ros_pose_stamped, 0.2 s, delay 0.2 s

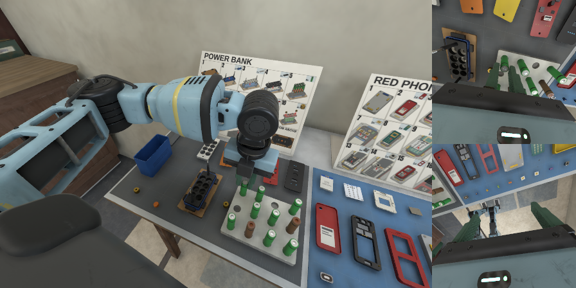R 371 -313 229, 0 0 -100, 0 -100 0, 110. L 476 98 73, 0 1 -100, 7 -100 -1, 21. Base. Head 28 43. Camera 205 39 459, 64 34 -68, 47 -88 0
right_pose: {position: {x: 0.3713, y: -0.3125, z: 0.2285}, orientation: {x: -1.000, y: 0.001, z: 0.001, w: 0.001}}
right_gripper: {position: 0.1100}
left_pose: {position: {x: 0.4762, y: 0.0980, z: 0.0732}, orientation: {x: -0.999, y: -0.035, z: 0.001, w: 0.004}}
left_gripper: {position: 0.0206}
base: {forward: 0.0000, left: 0.0000, turn_left: 0.000}
head: {pan: 0.490, tilt: 0.752}

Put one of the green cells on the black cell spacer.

right_pose: {position: {x: 0.3713, y: -0.3123, z: 0.2284}, orientation: {x: -1.000, y: 0.001, z: 0.001, w: 0.001}}
left_pose: {position: {x: 0.4762, y: 0.0980, z: 0.0777}, orientation: {x: -0.999, y: -0.035, z: 0.001, w: 0.003}}
left_gripper: {position: 0.0091}
base: {forward: 0.0000, left: -0.0002, turn_left: 0.000}
